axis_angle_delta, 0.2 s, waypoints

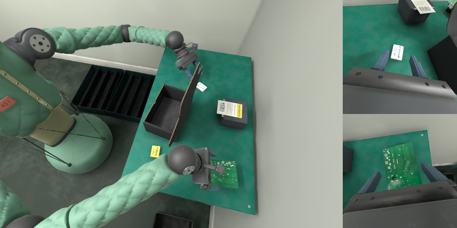R 1050 107 89, 60 24 -76, 37 -93 0, 110. L 806 534 66, 74 -24 -62, -31 -95 0, 56. Base. Camera 937 -53 733, -20 42 -88, 90 44 1

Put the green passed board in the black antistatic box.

right position: 0.8 0.2 -1.9; rotation: -0.99 -0.14 -0.07 0.3
left position: 0.0 0.0 0.0
base: 0.0 0.0 0.0
